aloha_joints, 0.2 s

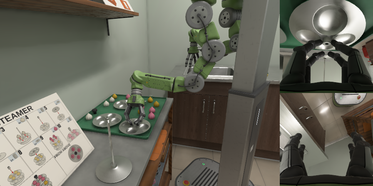R joints 24 -33 93 58 106 164 -8, 410 -342 212, 0 0 -100, 0 100 0, 126, tips 18 -74 147, 18 74 147, -18 74 147, -18 -74 147. L joints 28 -25 39 84 99 124 137, 272 467 42, -34 50 -80, -83 -56 0, 21, tips 18 19 146, 18 -19 146, -18 -12 144, -18 12 144. Torso joints 760. Base. Camera -345 974 490, 70 -63 -33, -69 -73 -5
[0.486, -0.433, 0.673, 1.462, 1.734, 2.169, 2.397, 0.17, 0.018, 0.019, 0.146, 0.018, -0.019, 0.146, -0.018, -0.012, 0.144, -0.018, 0.012, 0.144, 0.415, -0.571, 1.620, 1.010, 1.851, 2.856, -0.135, 1.00, 0.018, -0.074, 0.147, 0.018, 0.074, 0.147, -0.018, 0.074, 0.147, -0.018, -0.074, 0.147, 0.760, 0.000, 0.000, 0.000]

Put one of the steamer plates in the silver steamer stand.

[0.483, -0.449, 0.708, 1.475, 1.703, 2.213, 2.352, 0.04, 0.018, 0.012, 0.144, 0.018, -0.010, 0.143, -0.018, -0.010, 0.144, -0.018, 0.010, 0.144, 0.415, -0.572, 1.621, 1.010, 1.851, 2.856, -0.135, 1.00, 0.018, -0.074, 0.147, 0.018, 0.074, 0.147, -0.018, 0.074, 0.147, -0.018, -0.074, 0.147, 0.760, 0.000, 0.000, 0.000]
